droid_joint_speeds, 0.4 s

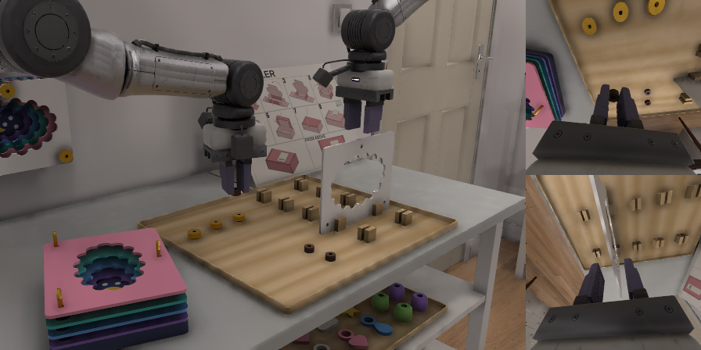R joints -53 46 -48 122 -21 -60 -6, -97 -228 202, 0 0 -100, 98 -21 0, 34. L joints 4 19 -98 100 1 -80 65, 19 16 124, 0 -1 -100, -53 -85 0, 16. Torso joints 689. Base. Camera -508 675 400, 55 -78 -29, -81 -58 0

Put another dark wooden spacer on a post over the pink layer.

[0.00, 0.00, 0.00, 0.00, 0.00, 0.00, 0.00, 0.64, 0.02, 0.58, -0.05, 0.33, -0.08, 0.24, 0.02, 1.00, 0.001, 0.000, 0.000, 0.000]
